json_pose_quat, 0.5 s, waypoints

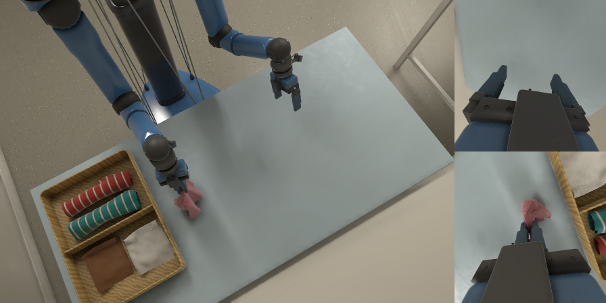R 617 -163 172, 38 0 -93, -26 -96 -10, 11. L 507 326 143, 43 0 -90, -89 -17 -42, 94. Base. Camera 932 -107 1318, -29 12 -95, 49 87 -4
{"right": {"position": [0.617, -0.163, 0.172], "rotation": [0.025, -0.971, 0.138, -0.191], "gripper": 0.011}, "left": {"position": [0.507, 0.326, 0.143], "rotation": [0.141, -0.747, 0.628, -0.167], "gripper": 0.094}, "base": [0.000, 0.000, 0.000]}

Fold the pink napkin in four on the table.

{"right": {"position": [0.621, -0.171, 0.191], "rotation": [0.058, -0.949, 0.219, -0.219], "gripper": 0.006}, "left": {"position": [0.507, 0.327, 0.143]}}
